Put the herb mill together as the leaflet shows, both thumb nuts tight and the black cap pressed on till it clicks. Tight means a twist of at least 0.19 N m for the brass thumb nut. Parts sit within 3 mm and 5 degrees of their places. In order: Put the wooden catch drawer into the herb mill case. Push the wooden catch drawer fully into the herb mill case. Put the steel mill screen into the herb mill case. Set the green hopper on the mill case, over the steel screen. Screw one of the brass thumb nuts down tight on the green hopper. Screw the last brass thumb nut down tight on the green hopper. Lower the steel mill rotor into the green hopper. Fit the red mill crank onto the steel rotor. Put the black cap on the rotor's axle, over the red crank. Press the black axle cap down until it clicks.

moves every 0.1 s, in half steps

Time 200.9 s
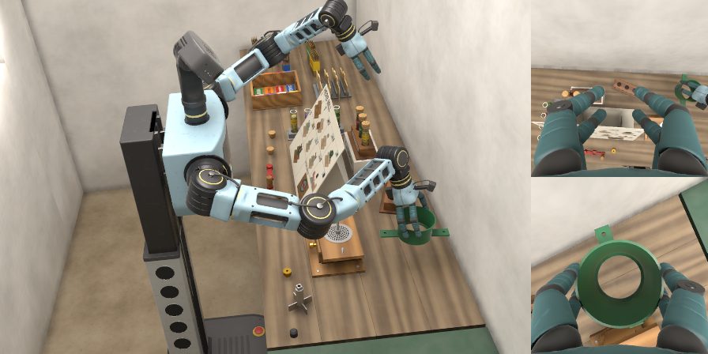C537 R584807587532594487463500407100t519442631i519559632m481559632r481441632e510761542 L561728673550587505511500401039t519527631i519472631m481473631r481527631e487726711

R497446500e500444503 L496446498e500446500
R497444500e500442503 L496446498e500444500
R499442498e501440502 L497442500e500440500
R499442498e501442502 L497444500e500442500
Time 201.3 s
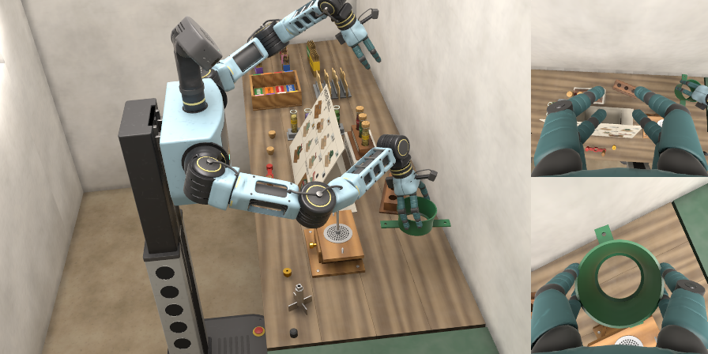C537 R584797587532594487463500407100t519442631i519559632m481559632r481441632e510751542 L561719673550587505511500401039t519527631i519472631m481473631r481527631e487717711

R497444500e501444502 L497444500e502444499
R497450500e500446503 L497452500e500448500
R497462500e500454503 L496464498e500456503
R497478500t499517502i501472503m501474503r501526503 L496480498
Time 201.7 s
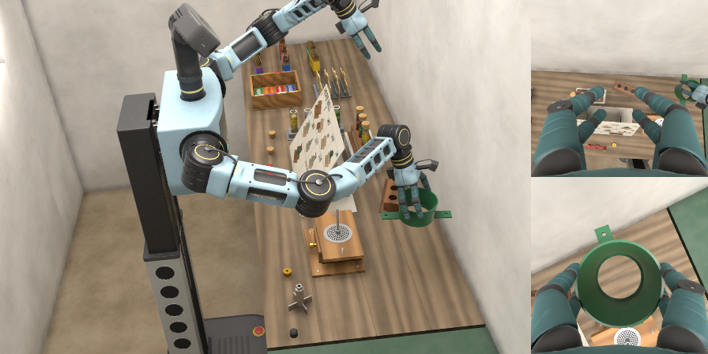C537 R584790587532594487463500407100t519442631i519559632m481559632r481441632e510743542 L561711673550587505511500401039t519527631i519472631m481473631r481527631e487708711

hold
Ri501472503m501474503r501526503
Ri501472503m501474503r501526503
Ri501472503m501474503r501526503 L497498500
Ri501472503m501474503r501526503
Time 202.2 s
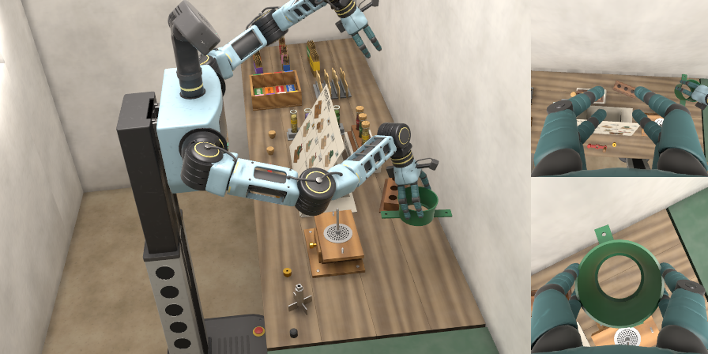C537 R584789587532594487463500407100t519442631i519559632m481559632r481441632e510741542 L561711673550587505511500401039t519527631i519472631m481473631r481527631e487707711

Ri501472503m501474503r501526503
R493498501500496500500i501472503m501474503r501526503
R484496503500488500500i501472503m501474503r501526503
R473496505500478500500i501472503m501474503r501526503
R460496508500466500500t499518503i501472503m502474503r502526503
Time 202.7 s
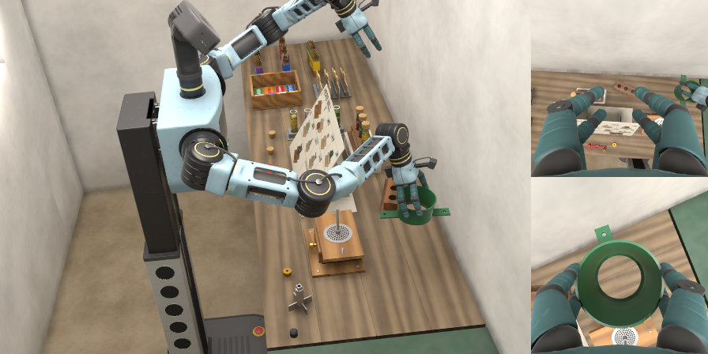C537 R583789587533594488467500406100t519442631i519559632m481559632r481441632e509742540 L561711673550587505511500401039t519527631i519472631m481473631r481527631e487707711

R448496509500458500500i502472503m502474503r502526503
R442496512500454500500i502472503m502474503r502525503
R441494513501452502500i502472503m502474503r502525503
R441494513500452503500i502472503m502474503r502525503
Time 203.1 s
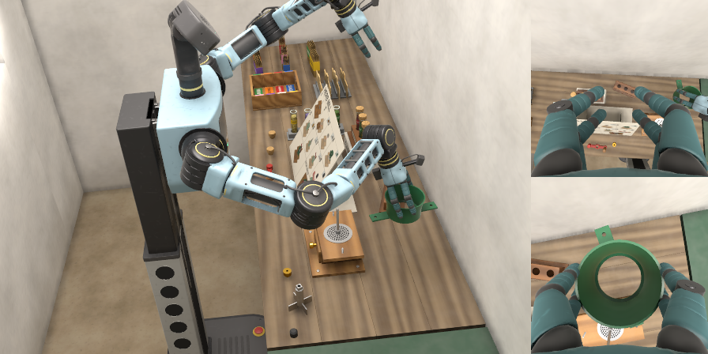C537 R576788589535594496489500401100t519442632i519559632m481559632r481441632e507743531 L561711673550587505511500401039t519527631i519472631m481473631r481527631e487707711

R441494513500450503500i502472503m502474503r502525503
R442494514498450501500i502472503m502474503r502525503
R442496514500450500500i502472503m502474503r502525503
R442496514501452502500i502472503m502474503r502525503
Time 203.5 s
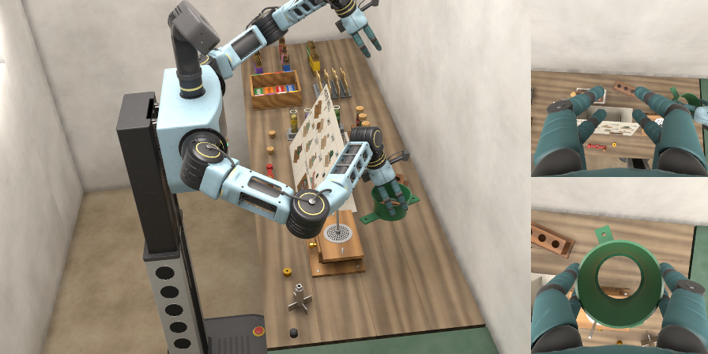C537 R565787592534594506521499402100t519442632i519559632m481559632r481441632e504744525 L561711673550587505511500401039t519527631i519472631m481473631r481527631e487707711

R441496513501452502500i502472503m502474503r502525503
R441494513500452503500i502472503m502474503r502525503
R443494513500450500500i502472503m502474503r502525503
R443494513500450500500t498518502i502472503m502474503r502525503
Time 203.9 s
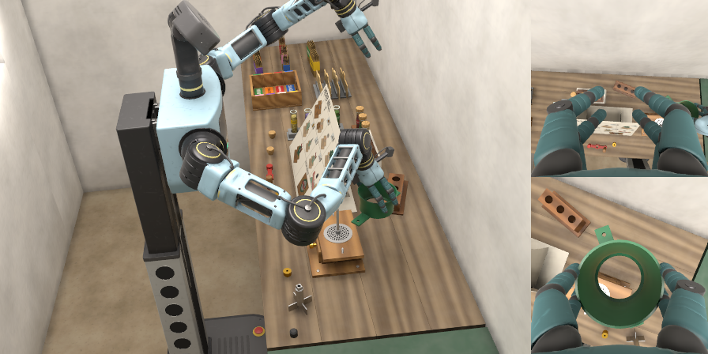C537 R556786594531594516546500411100t519442632i519559632m481559632r481441632e502744519 L561710673550587505511500401039t519527631i519472631m481473631r481527631e487707711

R443494513500452500500i502472503m502474503r502525503
R442494514500452503500i502472503m502474503r502525503
R443496513500452503500i502472503m502474503r502525503
R445496515501452502500i502472503m502474503r502525503
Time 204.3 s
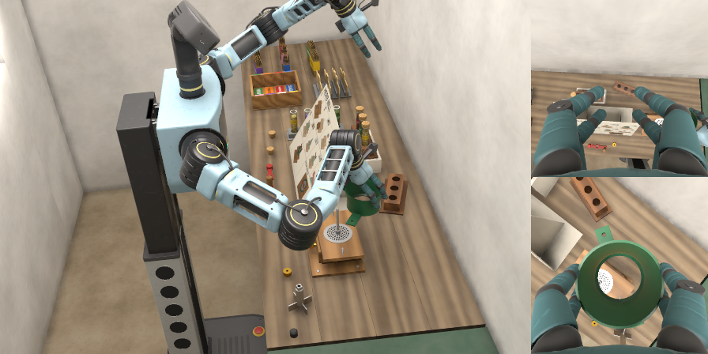C537 R547786597525594523569500428100t518442632i519559632m481559632r481441632e500744515 L561710673550587505511500401039t519527631i519472631m481473631r481527631e487707711

R445496515500452500500i502472503m502474503r502525503
R443494513500452500500i502472503m502474503r502525503
R443496513500450500500i502472503m502474503r502525503
R443498513501450502500i502472503m502474503r502525503
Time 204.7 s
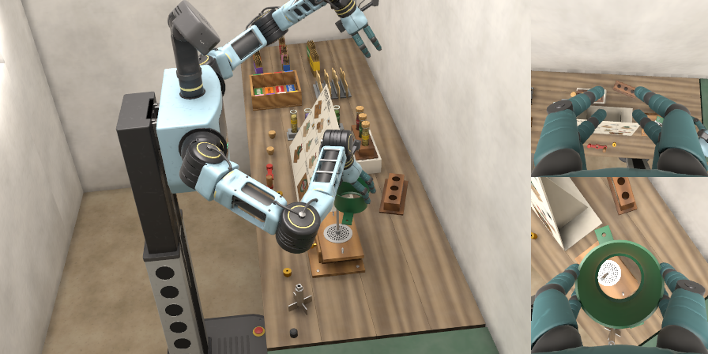C537 R538785599518594529586499449100t518442632i519559632m481559632r481441632e499743513 L561710673550587505511500401039t519527631i519472631m481473631r481527631e487707711

R446510513500454503500i502472503m502474503r502525503
R455532511498462501500i502472503m502474503r502525503
R468556508500474500500i502472503m502474503r502525503
R481574505500484500500i502472503m502474503r502525503
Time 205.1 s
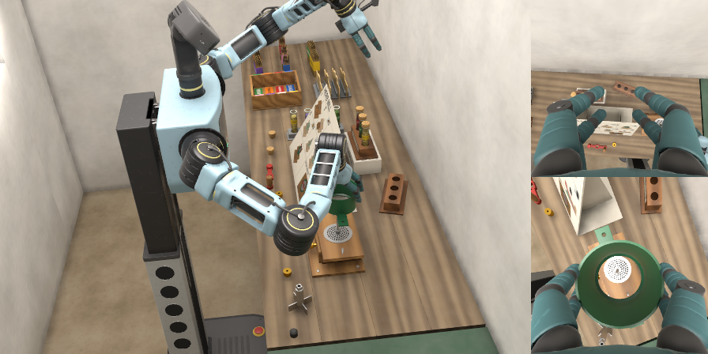C537 R530789601510594532596500471100t518442632i519559632m481559632r481441632e497745512 L561710673550587505511500401039t519527631i519472631m481473631r481527631e487707711

R490586500i502472503m502474503r502525503
R494588499i502472503m502474503r502525503
R496584498i502472503m502474503r502525503
R496570498i502472503m502474503r502525503
